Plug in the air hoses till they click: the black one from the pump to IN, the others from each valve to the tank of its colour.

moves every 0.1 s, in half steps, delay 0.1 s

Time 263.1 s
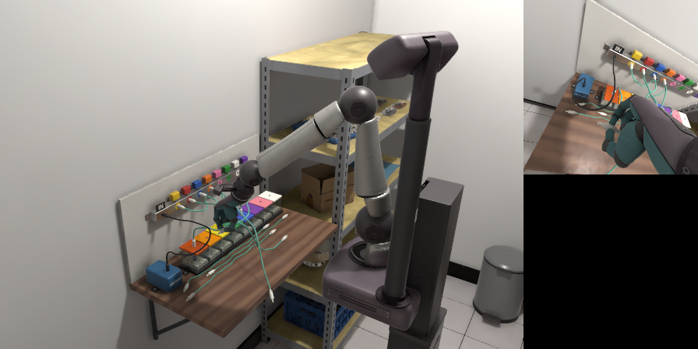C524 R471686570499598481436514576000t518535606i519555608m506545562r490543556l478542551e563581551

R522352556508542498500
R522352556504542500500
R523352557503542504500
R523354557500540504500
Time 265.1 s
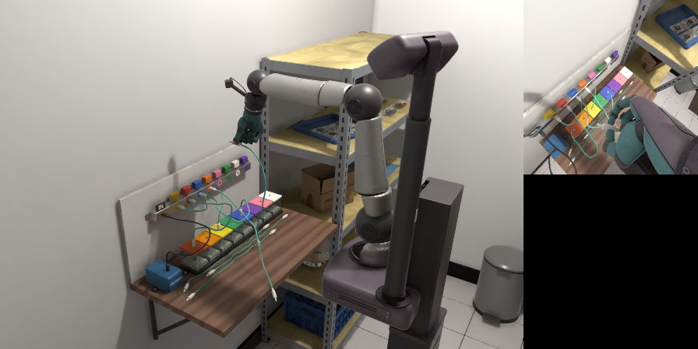C524 R478638618455582466527549583000t517535606i522555608m506545562r490543556l478542551e565581555

R495622570461534512500t502511494i499490494
R490620575465528510500t502509495i499492495
R488620583475520507500t502508496
R485620588i500492496
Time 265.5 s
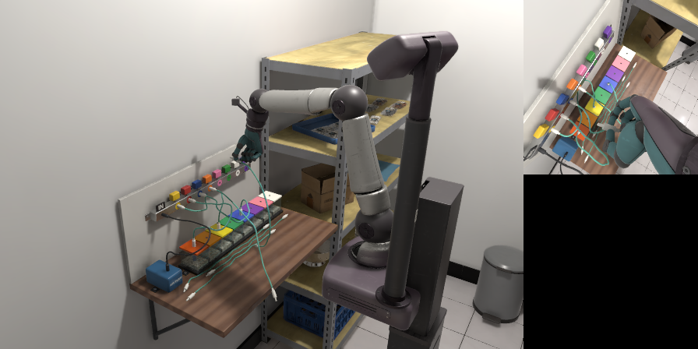C524 R476657628443571459537566565000t517535606i520555608m506545562r490543556l478542551e557585566

R484620594
R481618595t502510495i502491494
R479618598t502511494i503489493
R479608591502500501500t502513493i503488492
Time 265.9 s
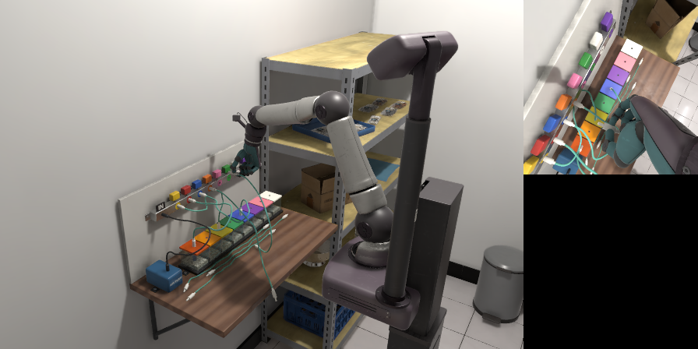C524 R473675642440568457538571559000t518535606i519555608m506545562r490543556l478542551e548593579

R478592580t502515492i503486491
R477568561t502516491i504485490
R474546547t502517490i504484489
R475528532t501513493i503487492
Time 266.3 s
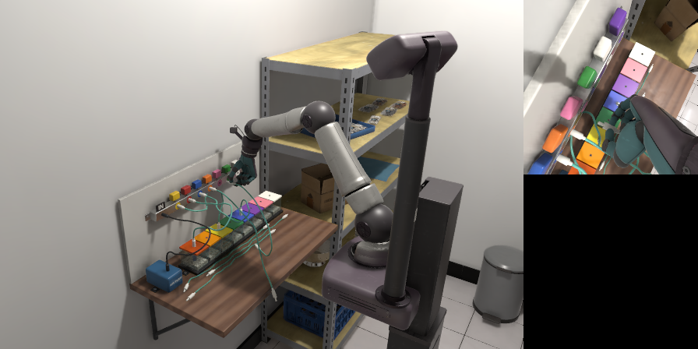C524 R469690655440568457538571559000t518535606i519555608m506545562r490543556l478542551e541604591

R482514520t501508496i502491495
Rt501507497i502492496
hold
hold
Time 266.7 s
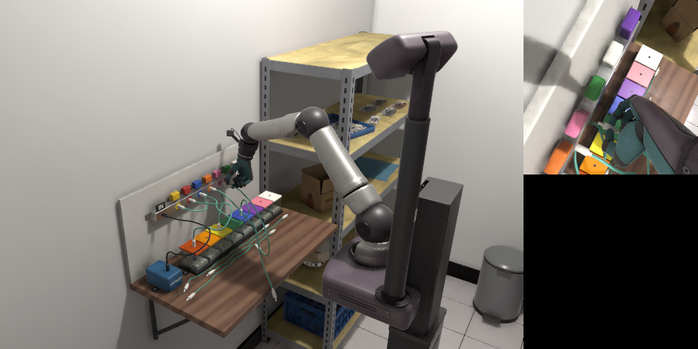C524 R466694659440568458538571560000t518535606i519555608m506545562r490543556l478542551e538609595

hold
hold
R497498501503506504500
R495498502503512506500
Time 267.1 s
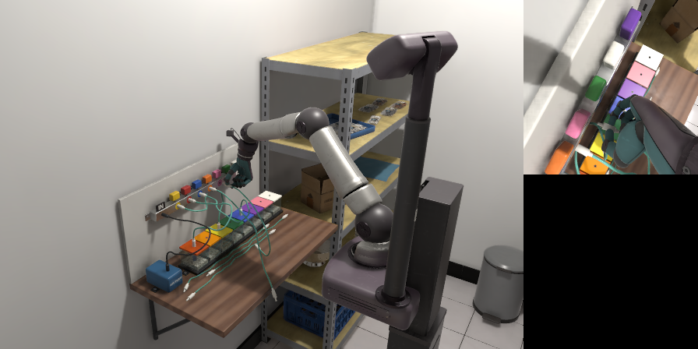C524 R466694659440568458538571560000t518535607i520555608m506545562r490543556l478542551e538609595

R492500502507518508500
R489500503507520508500
R489500503505516507500
R491500504
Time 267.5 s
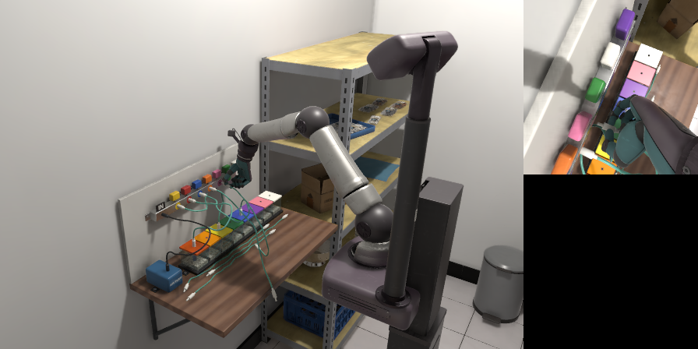C524 R464694660434566465540571558000t518535607i520555608m506545562r490543556l478542551e538608594

R493500505
R494498506
R493498505
R493498505
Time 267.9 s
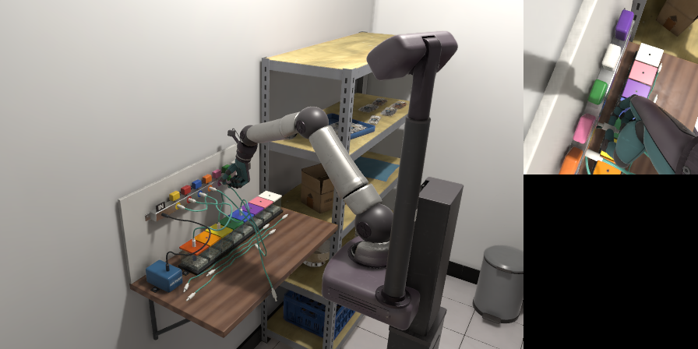C524 R462694661432566468541571558000t518535607i520555608m506545562r490543556l478542551e537608593

R490498506t501509495i500491494
R489498508t502511494i501490493
R489498508t503512493i502488492
Rt504514493i502487492
